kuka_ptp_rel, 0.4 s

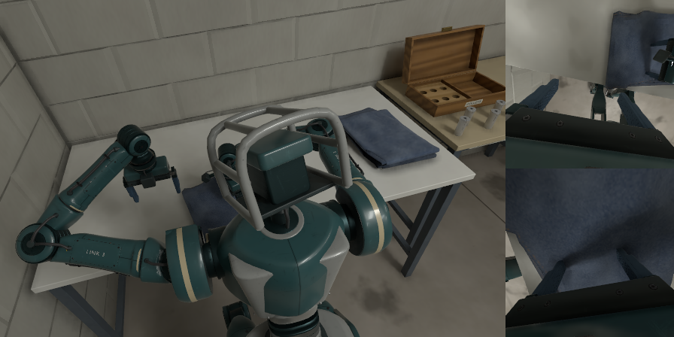R joints 97 5 -99 90 -83 80 -21, 407 63 827, 1 2 -100, 96 27 1, 95. L joints 126 72 -87 126 118 -110 60, 306 288 1031, 10 1 -100, 1 -100 -1, 110. Torso joints 270. Base. Camera -372 119 1673, 73 -13 -67, -24 -97 -7

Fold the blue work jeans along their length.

R: PTP_REL {A1 -0.12, A2 1.67, A3 0.12, A4 1.24, A5 -0.59, A6 -0.14, A7 -7.50}
R: GRIP(94.9)
